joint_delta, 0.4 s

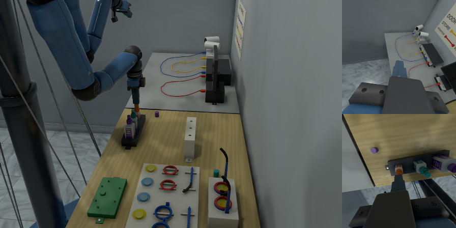R joints -54 12 88 0 -100 72, 330 134 122, 1 0 -100, -30 -96 0, 0. L joints 52 3 142 0 -90 0, 351 569 421, 50 65 -58, 80 -61 0, 0. Torso joints 808. Base. Camera 250 -1132 766, 16 85 -49, 98 -19 0

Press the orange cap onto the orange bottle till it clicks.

R500498497500502500500 L499504498499497500500 T499 B500500500
